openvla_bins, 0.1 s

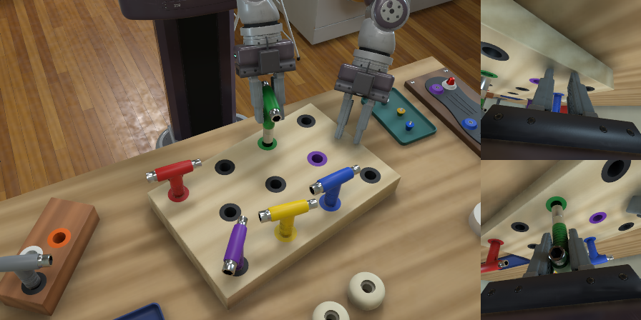R 51 -82 813, 11 93 34, 98 -16 12, 26. L 202 -48 858, -24 94 23, 91 30 -27, 24. Camera 690, -1 -65 -76

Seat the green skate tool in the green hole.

128 128 128 128 128 128 0 128 128 128 128 128 128 65
